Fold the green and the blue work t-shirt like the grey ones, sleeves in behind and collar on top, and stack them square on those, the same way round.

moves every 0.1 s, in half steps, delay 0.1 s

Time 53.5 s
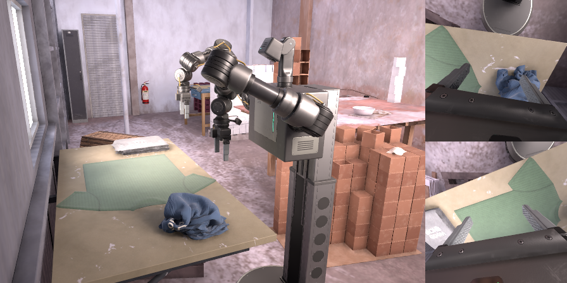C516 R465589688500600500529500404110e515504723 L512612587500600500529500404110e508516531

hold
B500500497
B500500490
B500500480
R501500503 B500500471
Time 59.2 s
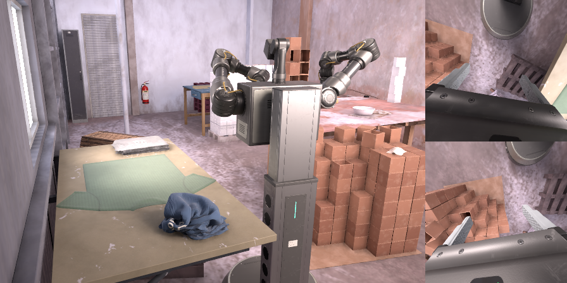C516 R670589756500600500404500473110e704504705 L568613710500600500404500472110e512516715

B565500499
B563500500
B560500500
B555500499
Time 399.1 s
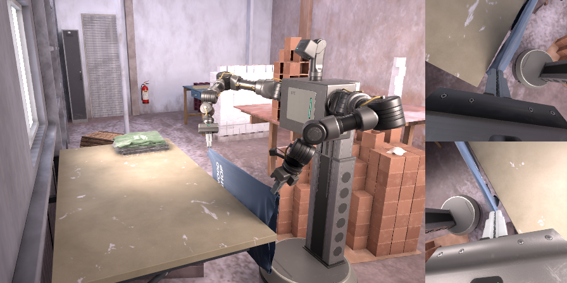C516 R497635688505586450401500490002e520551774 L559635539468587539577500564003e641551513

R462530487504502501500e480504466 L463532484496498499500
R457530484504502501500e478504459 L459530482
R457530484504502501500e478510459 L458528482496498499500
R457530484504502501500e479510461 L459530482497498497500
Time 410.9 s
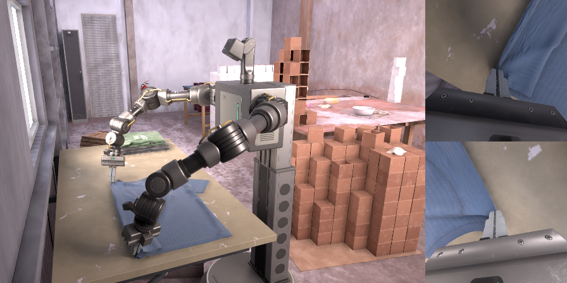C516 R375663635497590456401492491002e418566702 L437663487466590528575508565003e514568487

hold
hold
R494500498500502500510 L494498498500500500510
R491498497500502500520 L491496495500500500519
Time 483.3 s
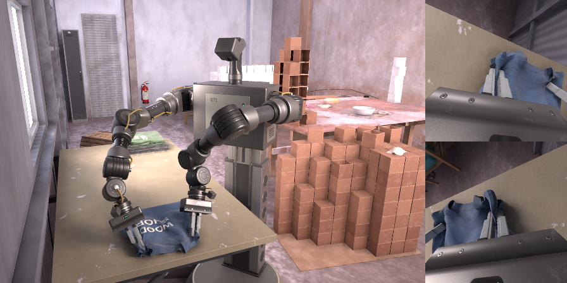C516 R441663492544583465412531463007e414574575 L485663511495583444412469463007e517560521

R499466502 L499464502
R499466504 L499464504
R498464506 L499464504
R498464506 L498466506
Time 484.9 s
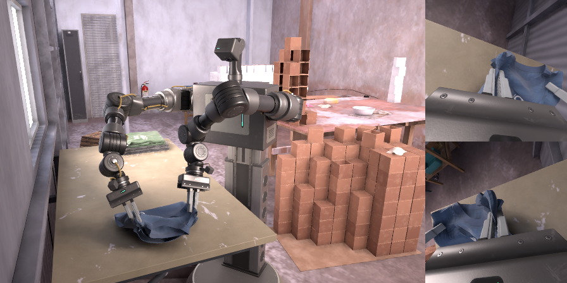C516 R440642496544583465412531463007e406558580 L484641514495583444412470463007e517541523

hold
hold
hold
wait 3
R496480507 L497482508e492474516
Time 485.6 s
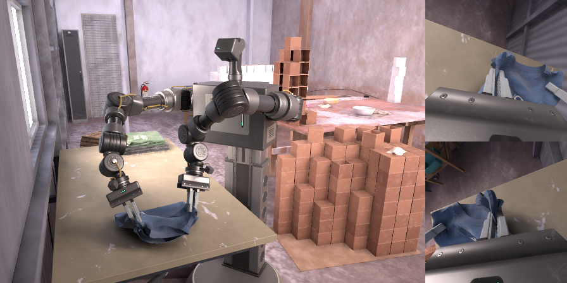C516 R440642496544583465412531463007e406558580 L484641514495583444412470463007e517541523

R494462513 L496464513e491450527
R492454516 L496456520e494452525
R492456518 L496458520
R491456514 L496460518
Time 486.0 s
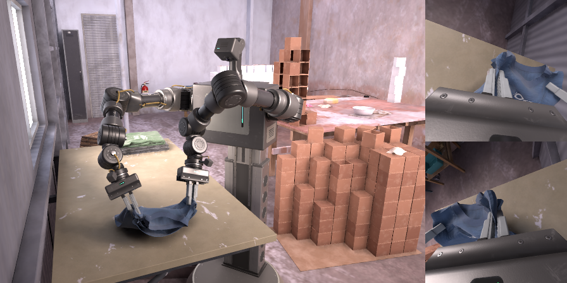C516 R438633499544583465412531463007e402551584 L483633518495583444412470463007e516532528

R493458515 L496460513499500502500
R493458515 L495458515
R492456516 L496458518e501454528
R492456518500502500500 L494456519e497446541
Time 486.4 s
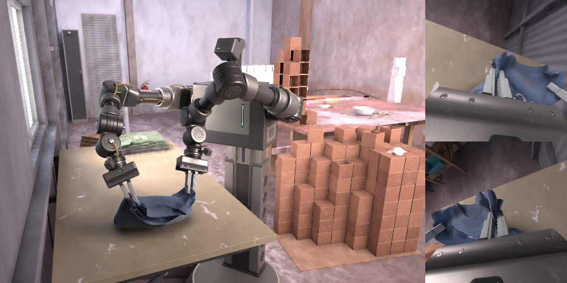C516 R437624502544583465412531463007e399545588 L482624521494582444412469464007e516524532

R492454518498502499500 L494454519498498499500e499454535
R492454518 L494454519e504462527
R492454518 L494454519e506464525
R492454516 L494454519e506458532
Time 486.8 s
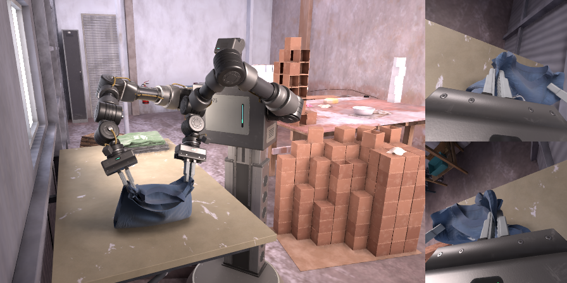C516 R435614506544582464412531463007e396539594 L480614525495582443413468463007e517514539

R492454516 L496454518499500497500e506460532
R494452519498500499500 L494454519e508466526
R491454520 L494454519e510470522
R492458516500502500500 L496456513500502500500
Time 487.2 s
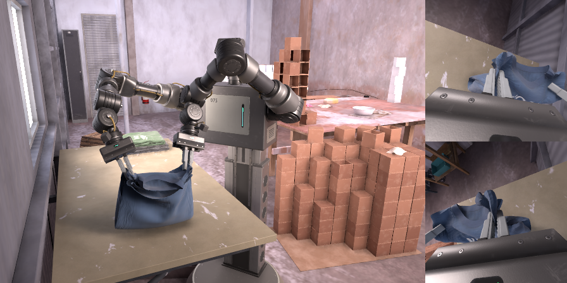C516 R433604510544582463412531463007e394533599 L479604529496582442412469463007e519506545

R496458513500504500500 L497458508
R496460513500504500500 L498460506498504499500
R495458515498504499500 L497460508498504499500
R495460515499506497500 L497460508498504499500e518466523
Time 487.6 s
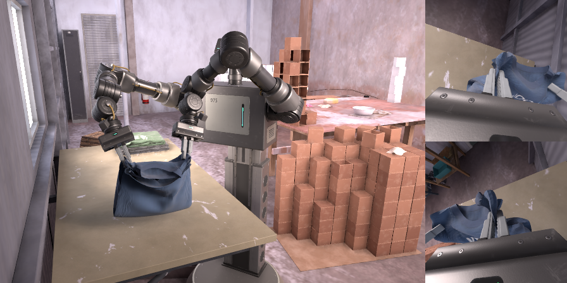C516 R432595513543581461411531466007e393528604 L478595531494581442411469466007e522501547

R495460515 L497460508498504499500e519466525
R495460515500504500500 L497460508500504500500e521470520
R496458513500506500500 L499460504500506500500e525468521
R498460512500512500500 L504460493498512499500e533468509
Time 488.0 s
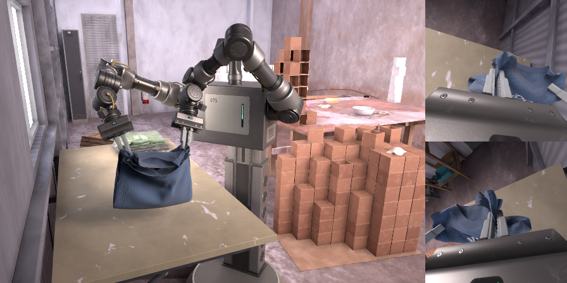C516 R430586516542581459410531469007e392524609 L477586532492581442410469470007e527493552

R503462511498520499500 L509462480498518499500e544472487
R504462508498522499500 L509462472499520502500
R502462507500522500500 L511462472499520502500
R504462508500522500500 L511462472498520499500
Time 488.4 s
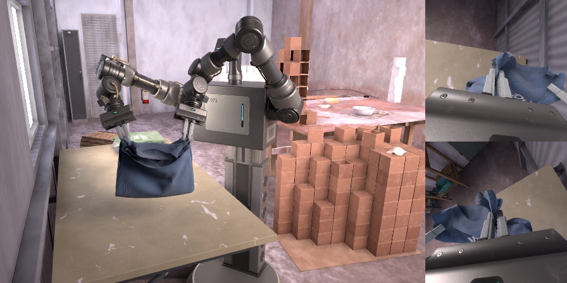C516 R430578518535580452406531483007e391520614 L479578527484580442407468483007e537488548

R504462508498522499500e506474519 L509464472498520499500
R506470506498522499500 L508470469498520499500
R510478501497522501500 L509478465498520499500
R512482496499522502500 L511482461497520501500
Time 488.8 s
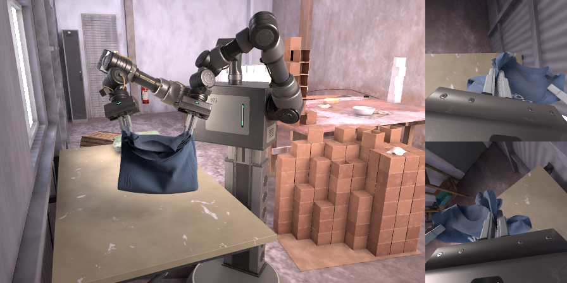C516 R432571520527579445405531498007e392515617 L481571520475579444405469498007e548486542

R512484496500522500500 L511484461497520501500
R513484498498522499500 L511484461498520499500
R513482500498522499500 L510482463498520499500
R511482499497522501500 L509480465497520501500
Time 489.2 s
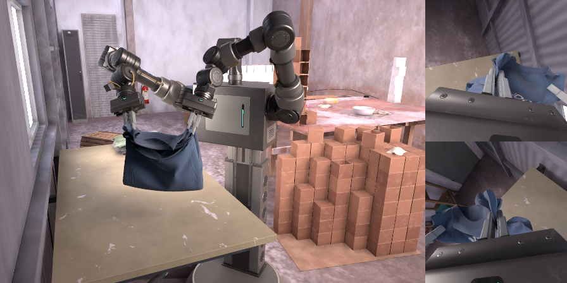C516 R434568519517579441406531514007e395512616 L483568512467579448406469513007e560487534

R513482498497520501500 L509482465497520501500
R515486499500520500500 L509488467497518501500e544508476
R515492499500520500500 L506492470497518501500e539510479
R513494500497518501500 L503492472498518499500e535514476
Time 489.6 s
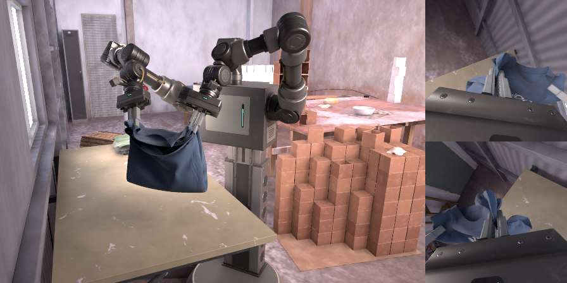C516 R437565518508578438409531527007e399508614 L485565505459577452409469527007e570489529

R513492500497518501500 L503494472500516500500e534516473
R513492500500518500500 L503494472499516502500e533516475
R515494499500518500500 L503494472499518502500
R515496501500518500500 L503494472500518500500
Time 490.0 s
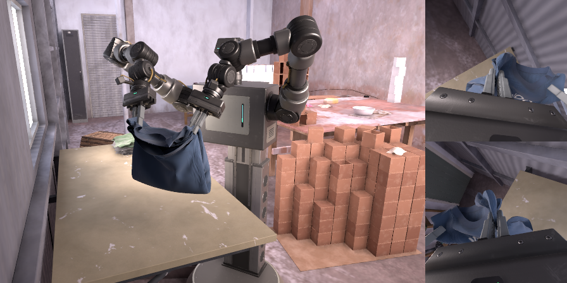C516 R440563518499577436413531539007e404504611 L485564498453577457413469539007e577492523

R515494501500516500500 L504494474498516499500
R506496500500510500500 L503494484497510501500
hold
R497500503500502500500 L497498501500500500500
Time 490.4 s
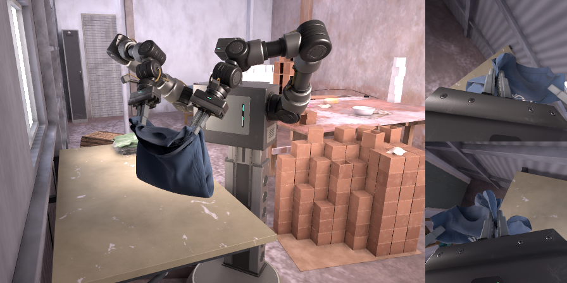C516 R442563518494577436416531545007e407502609 L486563494449577460417469546007e581495520

hold
hold
hold
hold
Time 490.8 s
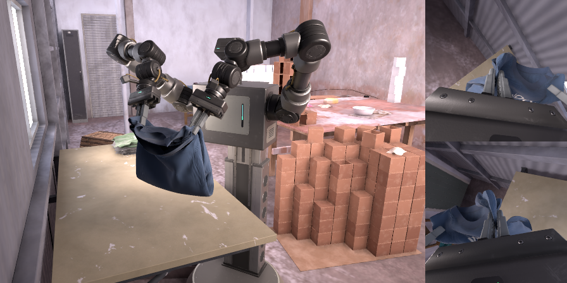C516 R442563518494577436416531545007e407501609 L486563494450577460417469545007e581495521

L502500501
hold
hold
hold
hold
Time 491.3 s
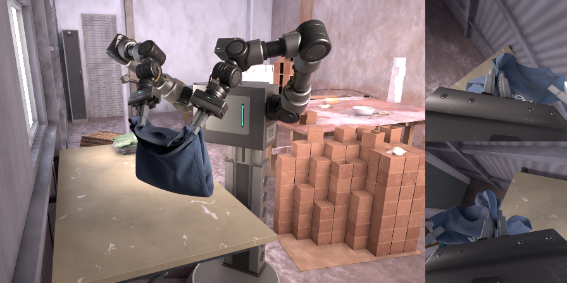C516 R442563518494577436416531545007e407501609 L486563494450577460417469545007e581495521

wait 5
R502498501 L501498503
R504496501 L501496503501500498500
R502494501 L501494503
R502494501 L501494503
hold
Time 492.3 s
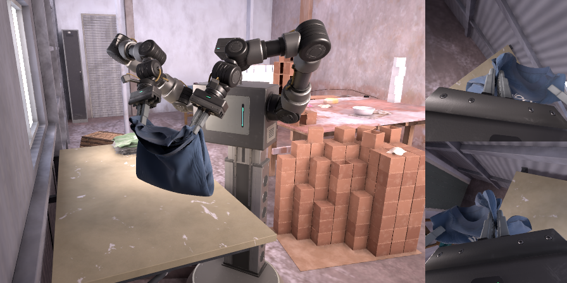C516 R442562518494577436416531545007e408501609 L486562495450577460416469545007e581494521

L500498500
hold
hold
hold
B500500496
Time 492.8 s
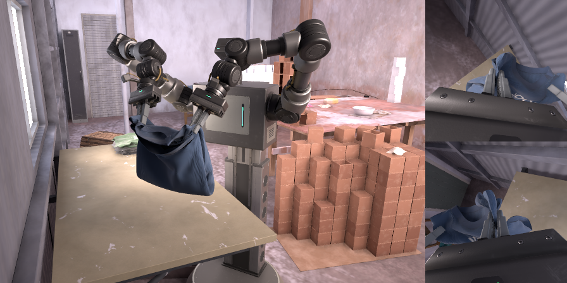C516 R442562518494577436416531545007e408501609 L486562495450577460416469545007e581494521

B499500485
B497500471
R494498504 L497498503 B496500458
R493498508 L494498506 B496500447
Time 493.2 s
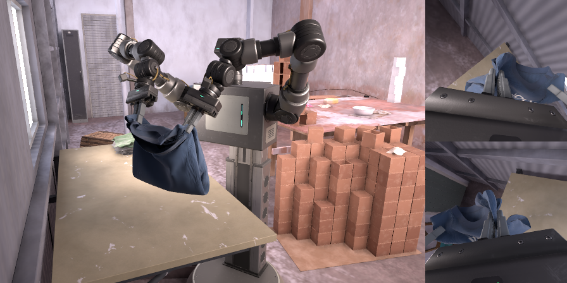C516 R434562526489577437420531552007e407501620 L476562499447577465420469552007e572494519

B495500438
B494500431
B494500428
R501498503 B494500427
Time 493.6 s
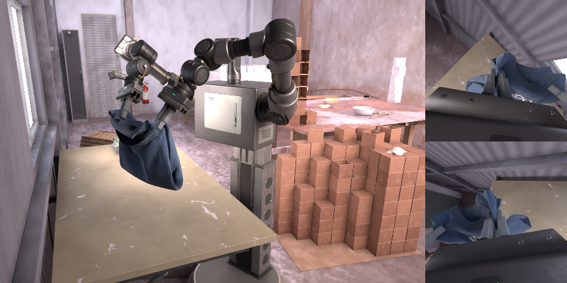C516 R415562552477577441433531567007e407501649 L450562517441577476432469567007e548494515

R501498503502502501500 L501498503 B493500429
B494500433
B495500437
B495500446
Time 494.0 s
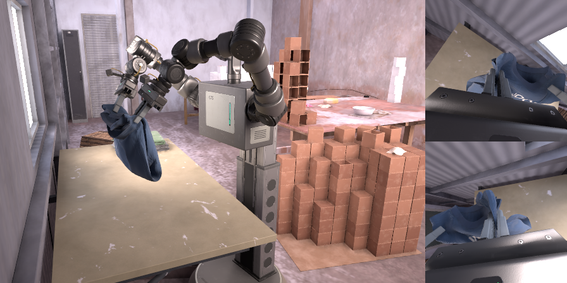C516 R401562581464577448448530580006e415501677 L429562539438577489448469579007e525494517

R501500496 L501500496 B496500457
B497500470
R503500497500500500500 L503498497 B499500484
R502500494 L504500493 B499500497
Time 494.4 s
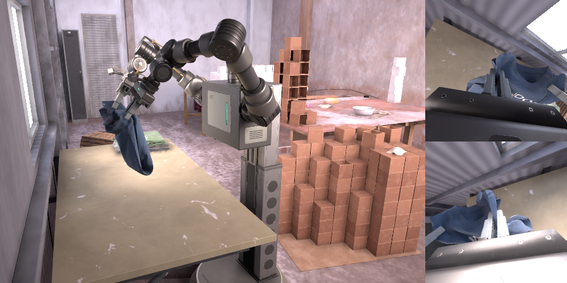C516 R397562595460577451456531585006e420501689 L420562551437577495456470584007e514494520

B496500507
B492500516
B487500524
R506496502 B482500531
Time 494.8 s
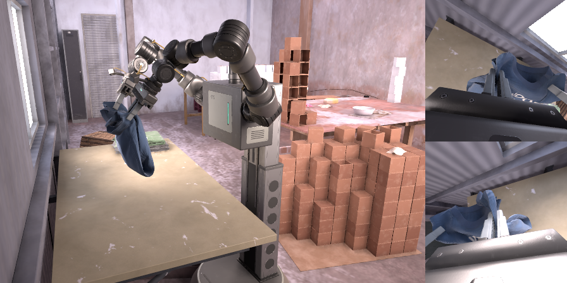C516 R402562590462577449453531583006e421501685 L427562547437577492452469582007e522494520

R506496500 B478499538
L506496500 B474499545
B471499551
B467498556
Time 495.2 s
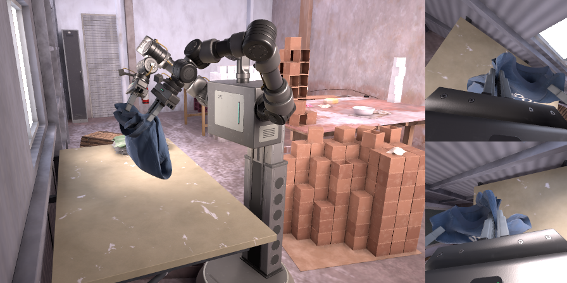C516 R420562577469577445442530576006e425501675 L450562538439577484442469575007e548494524

B464498563
B462498566
R503498503 L503498503 B459497571
R502498501500498500500 L502500501500498500500 B456497576
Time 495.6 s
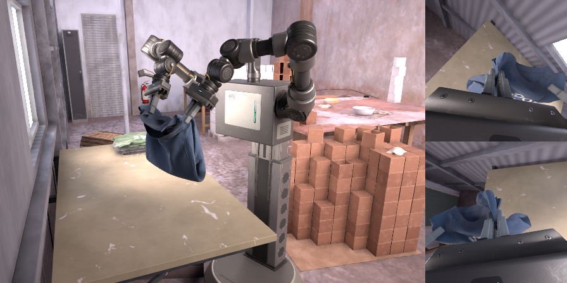C516 R450562563481577440428531562006e435501660 L488562532443577472427469562007e586494538

L504498501 B456497576
B455497578
B453496581
B453496581
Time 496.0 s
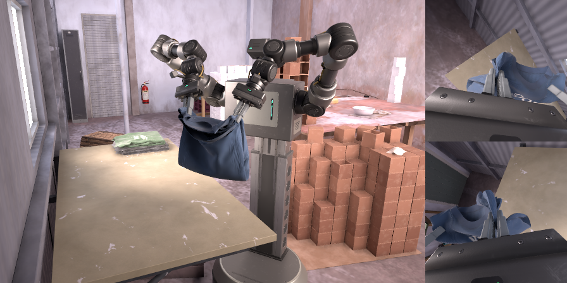C516 R488562555496578437415530542006e450501645 L533562534452577459414469541007e626494564

B453496581
B454496579
B456496576
B457496574
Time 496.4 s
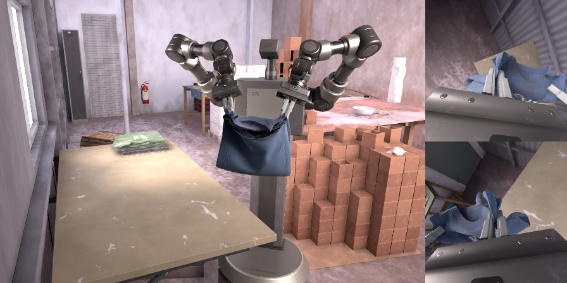C516 R528562557512578438407530520006e469501635 L577562547464577448407469519007e660494600

R496500501498498499500 B459497569
B461497566
R497500503 B464497562
R497500501500500500500 B467497557
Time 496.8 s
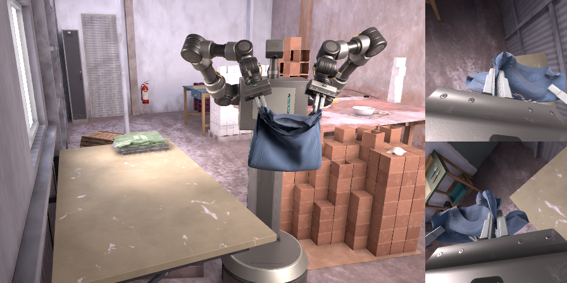C516 R560562566525577441405531499006e486501630 L610562567476577441405469499007e680494635

B471498549
L496500499 B475498542
B478498536
R496502499 B483499529
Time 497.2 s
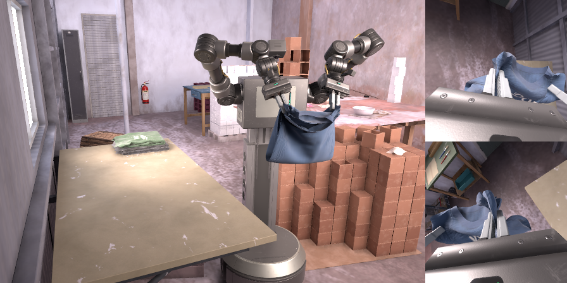C516 R580562576533577446406530486006e498501628 L629562584484577438406469485007e689494662

B487499520
B492499514
R497500497 L497502495 B496499508
hold
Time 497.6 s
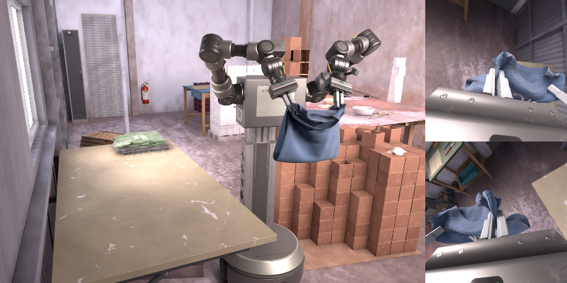C516 R585562581535577447406530482006e501501629 L634562590487577438407469482007e691494670

hold
hold
L501498503
hold
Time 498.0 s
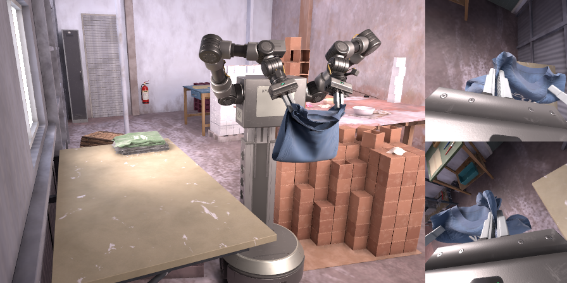C516 R585562580536577447407531482006e501501629 L634562590487577438407469481007e691494670

R499500502
hold
hold
hold
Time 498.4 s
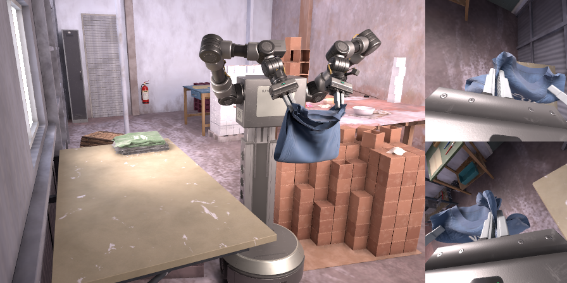C516 R586562580536577447407531482006e501501629 L634562590487577438407469481007e691494670

B500500500
hold
hold
hold
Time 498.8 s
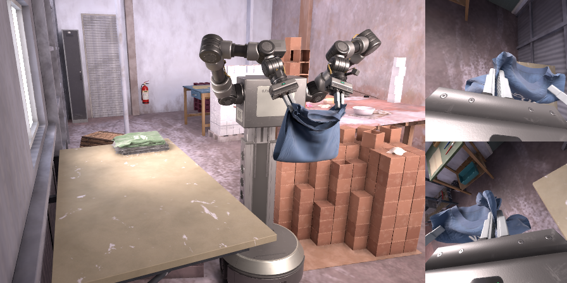C516 R586562580536577447407531482006e501501629 L635562590487577438407469481007e691494670

hold
hold
hold
hold
hold
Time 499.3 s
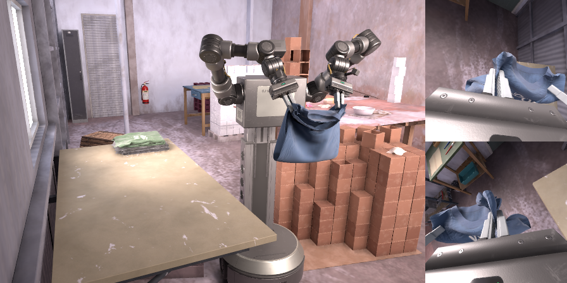C516 R586562580536577447407531482006e501501629 L635562590487577438407469481007e691494670

hold
hold
hold
hold
hold
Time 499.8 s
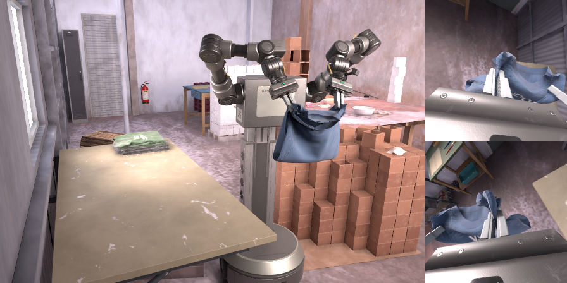C516 R586562580536577447407531482006e501501629 L635562590487577438407469481007e691494670

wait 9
B498500500
B489500501
B477500501
B465500498
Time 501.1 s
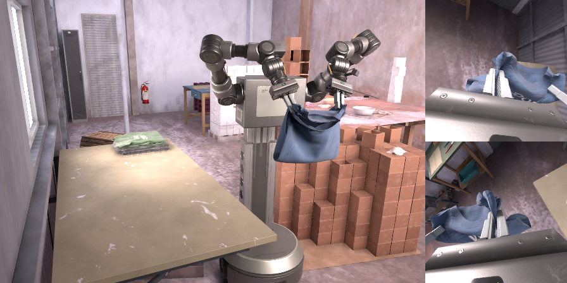C516 R587563583536578448407531481006e501501632 L635563593488578438407469480007e691494676

B454500497
B445501498
B440501499
B438501501
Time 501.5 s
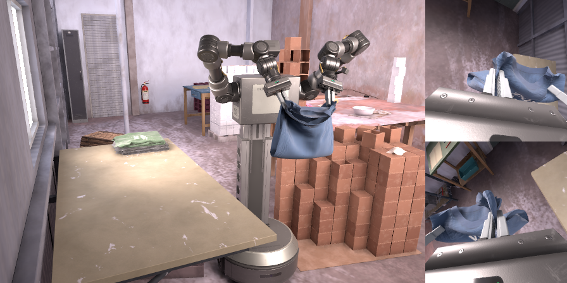C516 R581562608536577448407531481006e497501655 L630562618488577438407469480007e686494699

B438500504
B441500504
B447500503
B454501501
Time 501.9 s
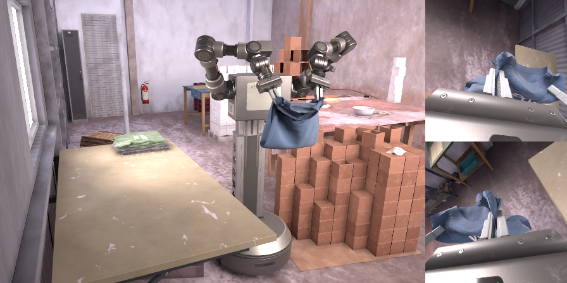C516 R578561634537577448407531480006e492501680 L627562644488577437407469479007e681494725

B464501502
B475500503
B488500503
B497500499
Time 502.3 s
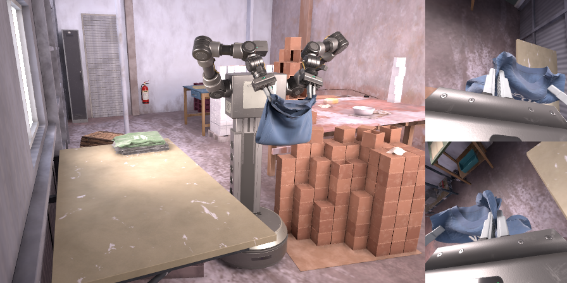C516 R575561645537577448407531479006e490501691 L624561656489577437407469479007e679494737

B501500494
B501500487
B501500479
L494496504 B500501472
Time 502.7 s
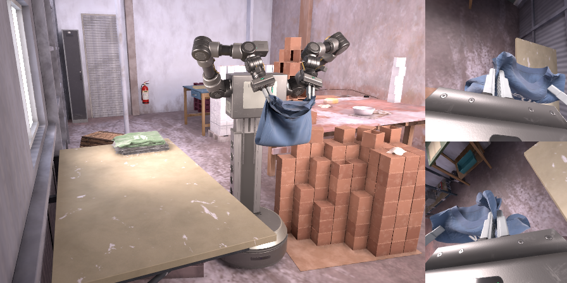C516 R571562644535577447406530483006e487501694 L620562653486577438407469482007e677494733

R497498503 B500501466
R497500501 B500501460
B500501455
R498500499 L498500499 B500501449
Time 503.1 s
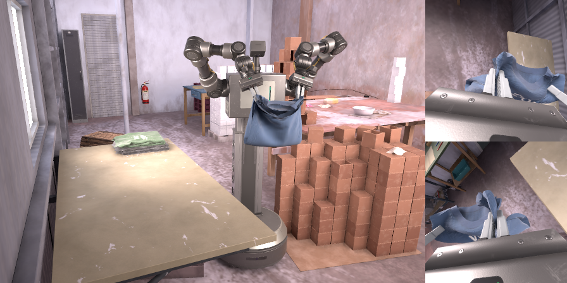C516 R552562645528577443405530494006e475501704 L602562648479577440405469494007e669494720

B500501445
B500501440
B500501435
R497498501 B500501432
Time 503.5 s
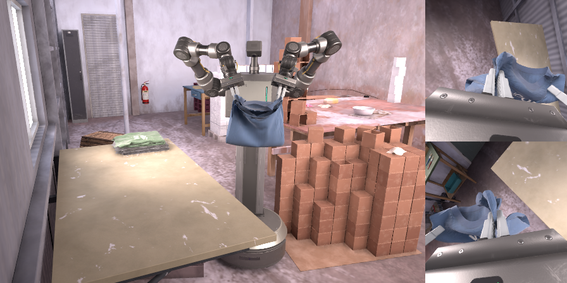C516 R525562651517577439406531512006e460501723 L575562644468577445406469511007e653494703

B500501428
R499498502500502500500 B500500425
L497498501 B500500422
B500500419
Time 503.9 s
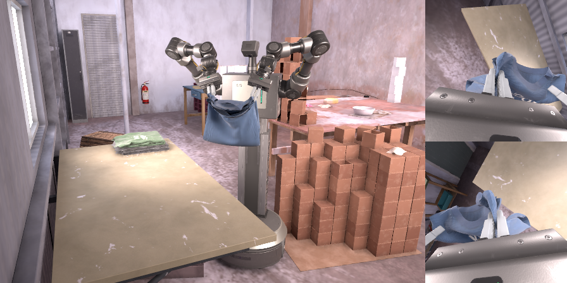C516 R494562664502577436411531534006e447501750 L540562647457577454411469533007e630494686

R499500502 B500500418
B500500418
B500501417
B500501416
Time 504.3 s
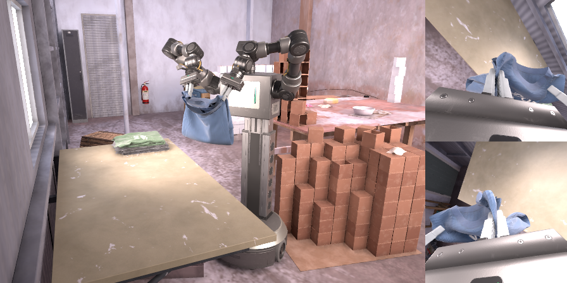C516 R464562688486577438422531555006e440501782 L504562659446577466422469554007e601494674

B501501417
B501501418
L502500501500502500500 B500501418
B500501421
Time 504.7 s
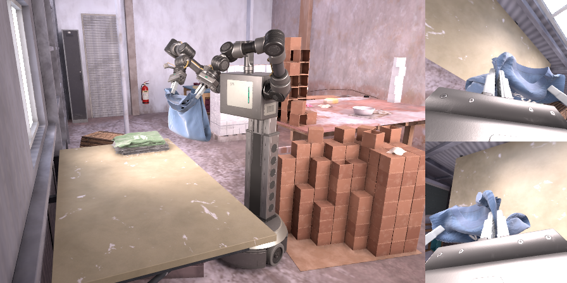C516 R441562718471577443438531573006e442501815 L472562679440577481438469572007e570494670

B501501425
B501501428
B500501432
B500501436
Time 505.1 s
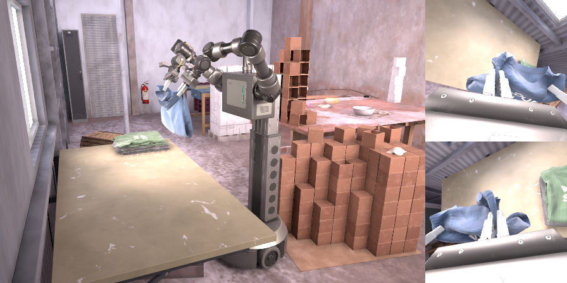C516 R427562748459577451456531584006e450501843 L450562704437577495456469584007e543494672

B501501440
B501501445
R501498498 B500501449
B500501455
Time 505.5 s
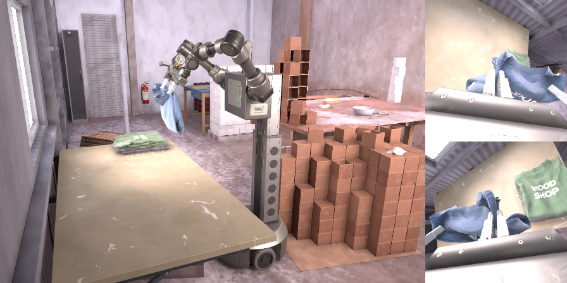C516 R422562773451577459471531591006e460501863 L436562726437577506471469591007e523494679

R503498499 L503498499 B501501462
B501501468
B500501473
R501500498 B500501480
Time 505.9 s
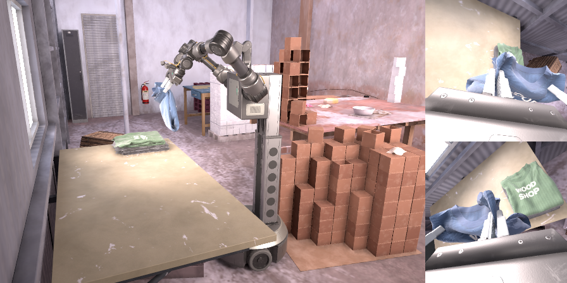C516 R420562789447577464481531593006e468501873 L430562740438577513481469593007e511494684

L503498499 B501501487
R501500496 L503498497500498500500 B501501494
hold
hold
